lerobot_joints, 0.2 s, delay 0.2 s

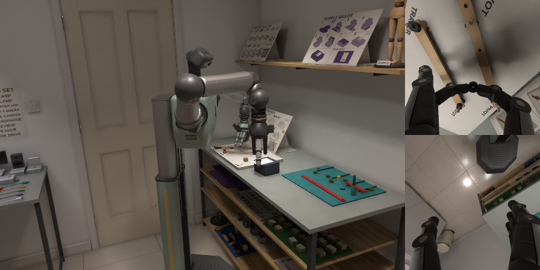R joints 163 60 -142 130 -85 33 55, 378 -346 351, 0 -1 -100, 0 100 -1, 126, tips 0 -75 145, 23 74 147, 0 74 147, -23 74 147. L joints 62 106 -89 86 -65 11 -47, 233 705 87, -1 -4 -100, 49 87 -4, 11, tips 0 16 128, 23 -83 143, 0 -13 130, -23 -87 141. Torso joints 768. Base. Camera 424 -1599 800, -21 94 -27, 98 20 -5
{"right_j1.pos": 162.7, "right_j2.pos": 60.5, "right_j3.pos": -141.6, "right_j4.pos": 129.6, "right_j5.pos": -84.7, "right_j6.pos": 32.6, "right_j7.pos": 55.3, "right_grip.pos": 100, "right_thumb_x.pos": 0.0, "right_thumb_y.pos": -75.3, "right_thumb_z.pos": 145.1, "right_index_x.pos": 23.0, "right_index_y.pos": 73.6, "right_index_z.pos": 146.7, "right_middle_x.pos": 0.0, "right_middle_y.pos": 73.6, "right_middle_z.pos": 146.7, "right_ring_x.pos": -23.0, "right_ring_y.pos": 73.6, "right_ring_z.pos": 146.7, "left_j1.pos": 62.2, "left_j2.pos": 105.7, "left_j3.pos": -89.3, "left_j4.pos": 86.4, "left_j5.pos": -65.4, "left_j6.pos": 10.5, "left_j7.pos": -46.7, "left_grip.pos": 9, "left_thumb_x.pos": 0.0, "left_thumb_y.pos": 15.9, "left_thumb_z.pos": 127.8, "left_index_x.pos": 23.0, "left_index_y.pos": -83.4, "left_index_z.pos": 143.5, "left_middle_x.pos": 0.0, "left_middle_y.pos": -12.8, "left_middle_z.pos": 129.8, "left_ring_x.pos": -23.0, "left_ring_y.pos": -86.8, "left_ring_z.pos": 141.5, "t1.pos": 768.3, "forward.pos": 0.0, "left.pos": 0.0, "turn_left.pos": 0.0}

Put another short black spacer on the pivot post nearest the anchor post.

{"right_j1.pos": 162.7, "right_j2.pos": 60.6, "right_j3.pos": -141.5, "right_j4.pos": 129.7, "right_j5.pos": -84.8, "right_j6.pos": 32.7, "right_j7.pos": 55.3, "right_grip.pos": 100, "right_thumb_x.pos": 0.0, "right_thumb_y.pos": -75.3, "right_thumb_z.pos": 145.1, "right_index_x.pos": 23.0, "right_index_y.pos": 73.6, "right_index_z.pos": 146.8, "right_middle_x.pos": 0.0, "right_middle_y.pos": 73.6, "right_middle_z.pos": 146.8, "right_ring_x.pos": -23.0, "right_ring_y.pos": 73.6, "right_ring_z.pos": 146.8, "left_j1.pos": 59.8, "left_j2.pos": 109.3, "left_j3.pos": -90.4, "left_j4.pos": 86.3, "left_j5.pos": -63.0, "left_j6.pos": 12.8, "left_j7.pos": -57.6, "left_grip.pos": 0, "left_thumb_x.pos": 0.0, "left_thumb_y.pos": 5.7, "left_thumb_z.pos": 121.4, "left_index_x.pos": 23.0, "left_index_y.pos": -88.3, "left_index_z.pos": 139.9, "left_middle_x.pos": 0.0, "left_middle_y.pos": 4.9, "left_middle_z.pos": 119.2, "left_ring_x.pos": -23.0, "left_ring_y.pos": -88.7, "left_ring_z.pos": 140.6, "t1.pos": 768.2, "forward.pos": -0.1, "left.pos": 0.1, "turn_left.pos": 0.0}
